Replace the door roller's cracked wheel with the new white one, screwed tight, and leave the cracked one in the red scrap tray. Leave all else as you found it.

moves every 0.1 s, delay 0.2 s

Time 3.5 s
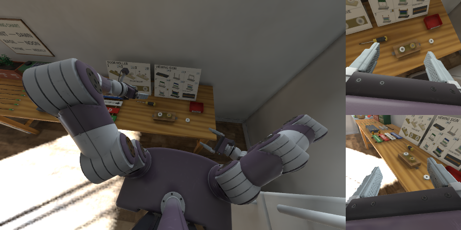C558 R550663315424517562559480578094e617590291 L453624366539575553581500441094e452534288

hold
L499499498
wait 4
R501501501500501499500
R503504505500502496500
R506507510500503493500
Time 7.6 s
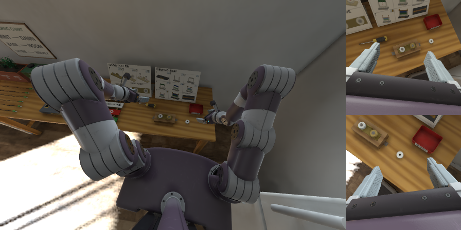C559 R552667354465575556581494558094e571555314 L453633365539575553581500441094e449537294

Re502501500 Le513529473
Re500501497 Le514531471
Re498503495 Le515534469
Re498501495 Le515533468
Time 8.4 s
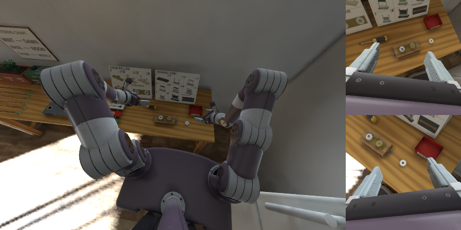C559 R551670356462572558581496559094e572560316 L453638365539575553581500441094e449540295

R500499501496499503497e501501504 L500498498500500500485e513528473
R492504504496497503500e494507502 L500491498e514522472
R482508508497494503495e484513499 L500480498501499500479e515515469
R472510513496491503500e478515506 L500470498e515505471
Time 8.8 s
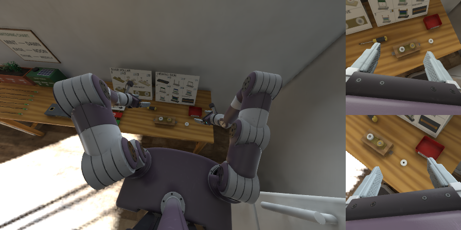C558 R550675356461572557580497559091e572565319 L453642365540575553580499441079e450548292

R465513517495489503495 L500466499500500500492
R461516518493488504500e472521514 L501474499e511506477
R460516519492487505495e471523510 L501482500500500500500e510512481
R460518521491487505500e477558429 L501492499e509519482
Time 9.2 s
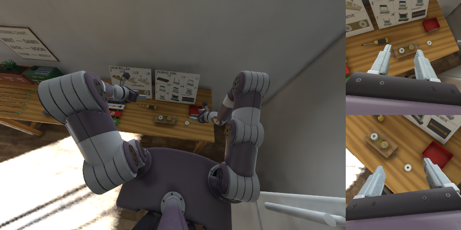C558 R537678362455571554573494568081e561570324 L453627366539575554581500441050e453539286

R461513526490487505494e482554439 Le507518486
R449519532490483506500e478561452 Le506518488
R442524533488481506495e477565461 Le506519488
R453519526483483506500e488558463 Le506519488
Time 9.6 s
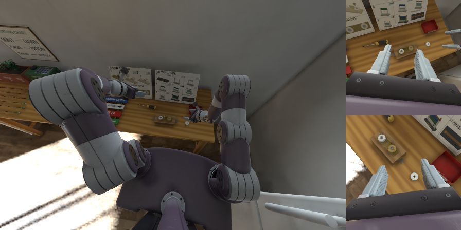C558 R523684367450570551564490577070e550578328 L453623366539575554581500442050e454537285

R449521528482481506495e487563469 Le506519488
R442524530480479506500e485572474 Le506519488
R436526533478477506495e484580479 Le506519488
R431529536476475506500e484590482 Le506519488
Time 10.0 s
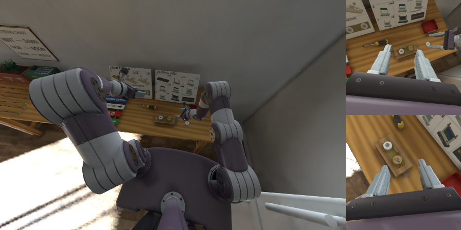C559 R509691374445568548554485583060e543586329 L453623365539575554581500441050e454537285

R429529537474474505500e485597485 Le506519488
R427530539474473505500e485603486 Le506519488
R432527535472474506500e489602486 Le506519488
R437524533e492599486 Le506519488
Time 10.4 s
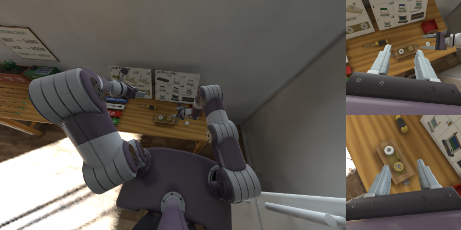C559 R500696378443567547548480586055e538591330 L453623366539575554581500441050e454537285

Re492600486 Le506519488
Re492600486 Le506519488
Re492600486 Le506519488
Re492600486 Le506519488
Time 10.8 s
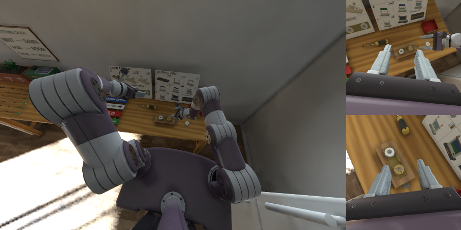C559 R500696378443567548548480585055e538591330 L453623366539575554581500441050e454537285

Re492600486 Le506519488
Re492600486 Le506519488
R501499499500500500500
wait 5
R502500501501501499500
R506502507502502496500
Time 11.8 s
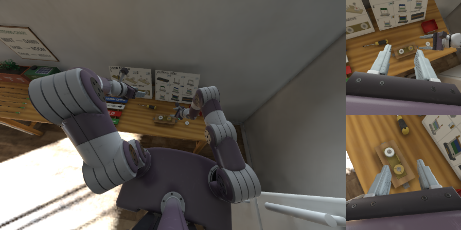C559 R500696378443567548548480585055e538591329 L453623365539575554581500442050e454537285

R513504515503504492500
R520506522505506488500
R525509527505508485500
R529510527502510482500
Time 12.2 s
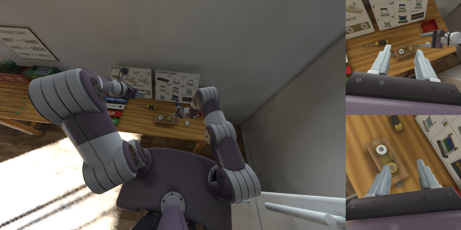C559 R506698384454570554550470582055e538592330 L453623365539575554581500442050e454537285

R530510522499510481500
R527511514495509482500
R518511506491508486500
R506511497487505492500e494511495
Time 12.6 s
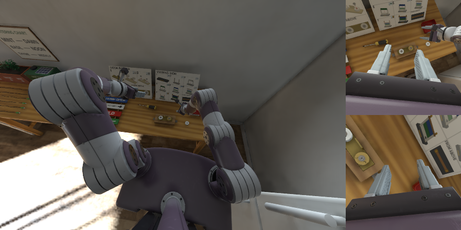C559 R518703394481580557550458576055e536596330 L453623365539575554581500442050e454537285

R490509490484501498500e495512494 Le500500501
R475504486484497505500e496512493
R462496487487493513500e499511493 Le499498503
R450489488490490519500e499513492
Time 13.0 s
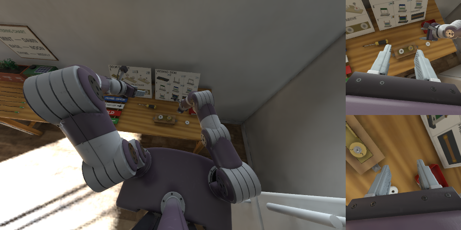C559 R514704391485591538551474582055e533597328 L453620365539575554581500442050e454535284

R444478492494488522500e499512490 Le499498503
R446472494497487523500e497500501
R451468497501488522500e501513490 Le498495505
R460470499503490519500e498499501
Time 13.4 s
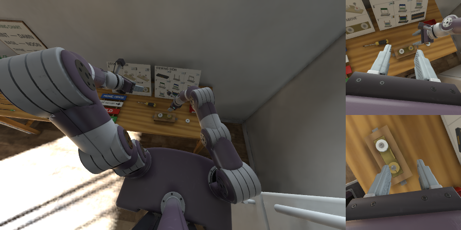C559 R490689388454586523540497592055e531591328 L453612365539575554581500442050e454525285

R472477496503493515500e503518486 Le500505499
R483479499503495511500e500498501
R494493497e505519486 Le500505499
Re505518485
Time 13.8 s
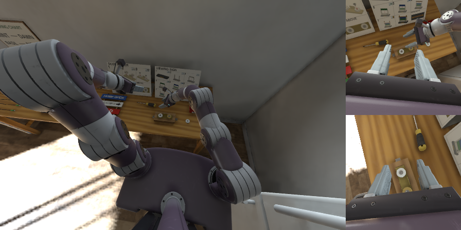C559 R477680388434572520529501596055e530591328 L453612365539575554581500442050e454525285

Re505522484
Re505519484
hold
R500499498501500500500
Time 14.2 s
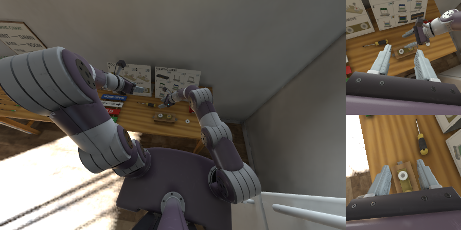C559 R476680388433571520529501596055e531592328 L453614365539575554581500442050e454527285

hold
R501499498 B504502502
B515509506
B528517512
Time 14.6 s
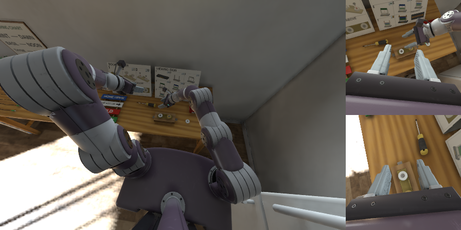C558 R476680388433571520529500596055e530592328 L453613366539575554581500442050e454527285

B538523517
R498504505499500500500 B544526519
R499502503 B545526519
B540524517
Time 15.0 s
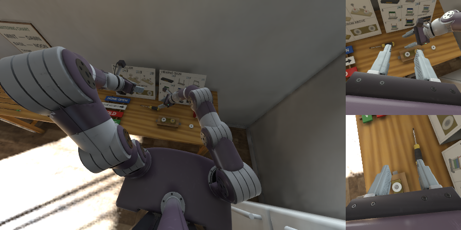C559 R476680388432571520529500596055e530592328 L453614366539575554581500442050e454528285

B530518513
B517510507
hold
hold
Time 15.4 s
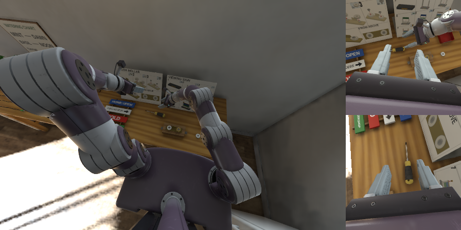C559 R477681386433571520529500596055e532591325 L454614364539575554581500441050e456527281

hold
hold
hold
hold
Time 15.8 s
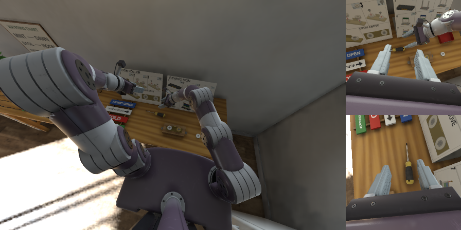C558 R476680388432571520529500596055e530592329 L453613366539575554581500442050e454527286

hold
hold
hold
hold
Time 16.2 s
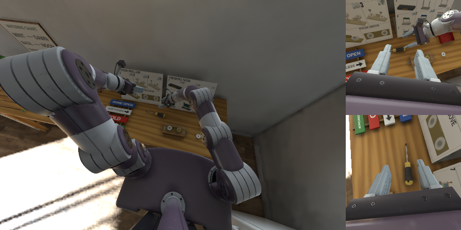C559 R476680388432571520529500596055e531592328 L453614365539575554581500442050e454527284

R500502499 L500502500
R500508499e500509500 L501508499e500509501
R501516499e500518500 L501516498e500517500
R501522499e500523500 L501521498e500522501
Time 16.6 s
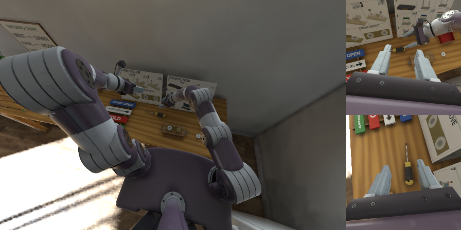C559 R476681388432571520529500596055e531593328 L453614365539575554581500442050e454528285

R501522499e500524501 L501523499e498521503
R501520499e500522500 L501521499e499520503
R501519499e500521500 L501519498e500521500
R501514499e500516499 L501514498e501520497
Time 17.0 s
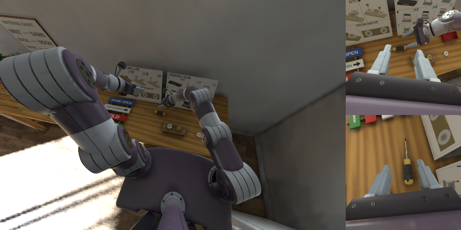C559 R476682388432571520529500596055e530594328 L453615365539575554581500441050e454528286

L501506498e501512498
R501500498
hold
hold
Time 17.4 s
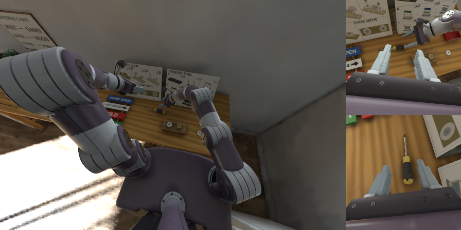C559 R476680388432571520529500596055e531592328 L453613365539575554581500442050e454527284

hold
R499508499
R498517498
R498522498
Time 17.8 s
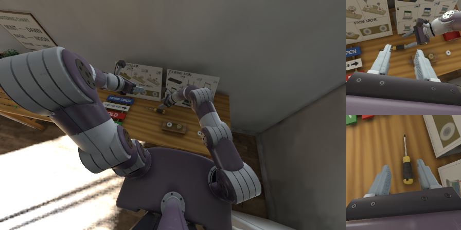C559 R476682388432571520529500596055e530594328 L453614365539575554581500442050e454527285

R498524498
R499519498
R500511498
R500504499
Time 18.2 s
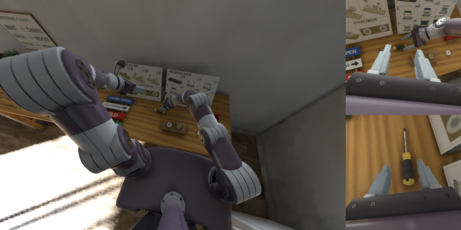C559 R475691387432571520528500596055e530603328 L453614365539575554581500442050e454527284

hold
hold
hold
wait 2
R501498499
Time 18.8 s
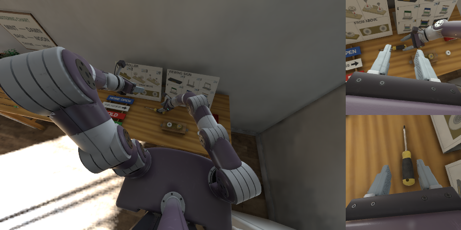C559 R475693388432571520529500596055e529604328 L453614365539575554581500442050e454527285

R501497498
R501498498
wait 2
R497510502500502500500
R494522505500504500500
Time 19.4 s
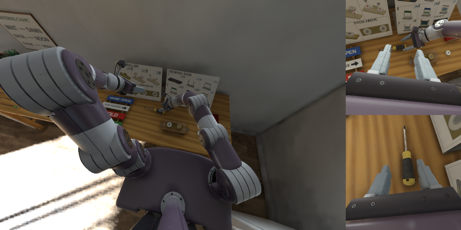C559 R475692387432571520529500596055e529603328 L453614365539575554581500442050e454527285

R495528505501504500500
R497529503501503501497
R499524501500502501496 L501499499
R500516500500501500497
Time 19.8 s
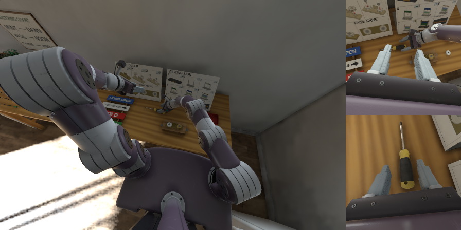C559 R473702389433571523533500594055e528617327 L453614365539575554581500442050e454527284

R501507500
hold
hold
R500499499501500500497
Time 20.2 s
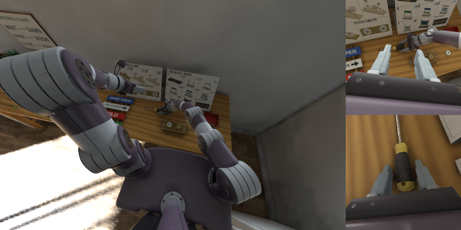C559 R473708390433571523534500594049e529624325 L453614365539575554581500442050e454527285

R500499499501500500496
R501499498500500500497
hold
R501499499500500500497
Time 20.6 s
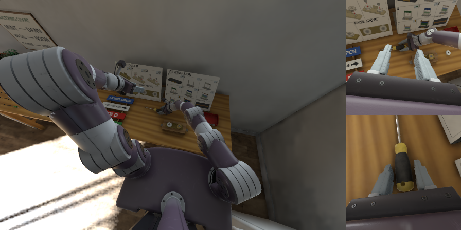C559 R472709390434571524534500594043e529624325 L453614365539575554581500442050e454527285

hold
R500498499500500501497
hold
R501499498500500500497
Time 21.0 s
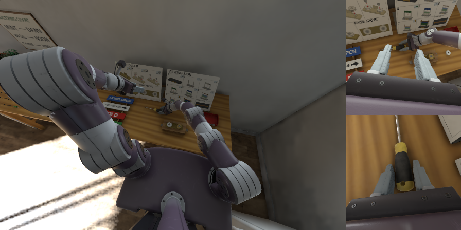C559 R473709390434571524534500594037e529624325 L453614365539575554581500442050e454527285

hold
R501499499500500500497
hold
R501497499
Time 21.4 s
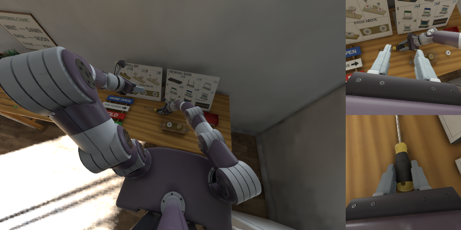C559 R473709390433571524534500594033e529624325 L453614365539575554581500442050e454527285

R501487499499500497500
R503475498498500493500
R512466492497500489500
R522462485496499487500
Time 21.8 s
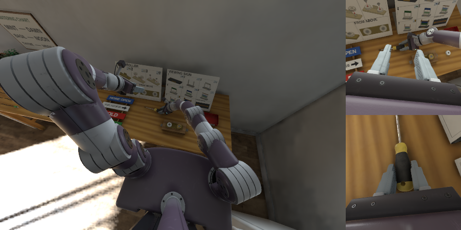C559 R473705390436573523534500594033e527616326 L453614365539575554581500442050e454527285

R533467477496498488500
R541476472497498489500
R543482469496497490500
R544483469496497490500
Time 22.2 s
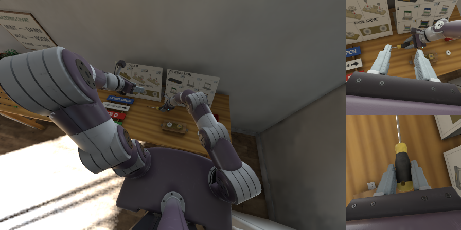C559 R484692383449584519533499594033e529590327 L453614365539575554581500441050e454527285

R545483469497498490500
R544483469497498490500
R544483469496497490500
R545483469496497490500
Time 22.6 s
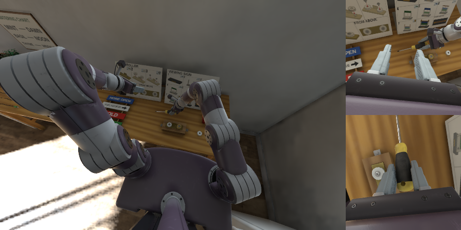C559 R503684370461591514530498595033e536573323 L453614365539575554581500441050e454528285

R545483469496498490500
R545483470497498490500
R545483469497498490500
R545483469496498490500
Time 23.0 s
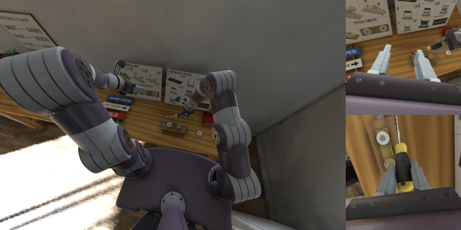C559 R522677357474596508526499597033e543560318 L453614365539575554581500441050e454528285

R545482469496498490500
R544482470497498490500
R542484472497498490500
R538485474497498491500
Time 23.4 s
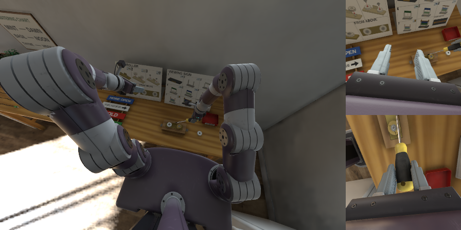C559 R541670344488599504523499597033e550549310 L453614366539575554581500441050e454528285

R529489481498499493500
R518493488498499496500
R509496494
R503498497
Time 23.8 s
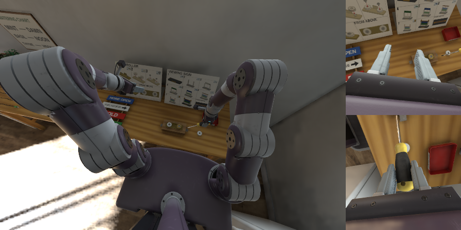C558 R554665335498600501520500598033e555544305 L453614366539575554581500442050e454528285

R500499498500500499500
R500499499
hold
R501501499
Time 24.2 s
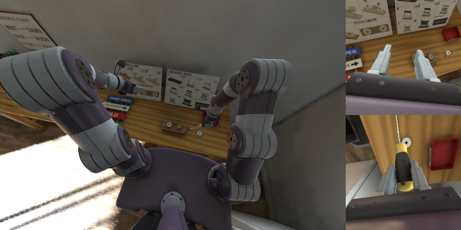C559 R556664334500600500520500598033e555544305 L453614366539575554581500442050e454528285

R501511499
R501521499500501500500
R499529499
R494530500501500500500
